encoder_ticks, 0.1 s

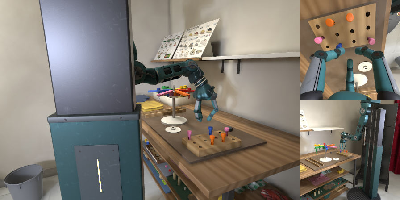R joints 69 9 90 -28 -70 -134, 182 -395 137, 0 0 -100, 37 93 0, 32, tips 0 -24 152, 21 12 152, -21 12 153. Torso joints 839. Base. Camera -591 -144 401, 98 0 -21, -1 -100 -3
2830,2152,3070,1730,1254,521,32,0,-24,152,21,12,152,-21,12,153,839,0,0,2048

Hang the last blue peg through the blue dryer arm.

2829,2164,3063,1730,1250,519,31,0,-24,152,21,12,152,-21,12,153,839,0,0,2048
